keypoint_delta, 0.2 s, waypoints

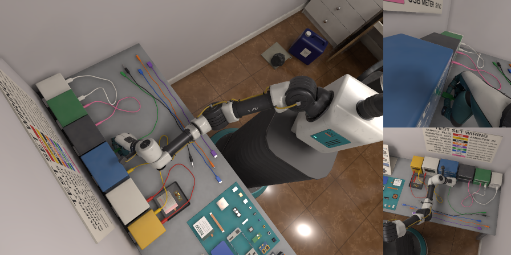R -130 1084 217, -34 91 -25, -60 0 80, 3, tips 15 34 106, 18 59 108, 6 45 62, -11 44 55, -22 42 51. Base. Camera 1118, 18 94 30, 98 -18 0

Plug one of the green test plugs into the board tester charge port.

R499500499504501495498501504t501496500i499503500m500500500r500500500l501499501 B500500500
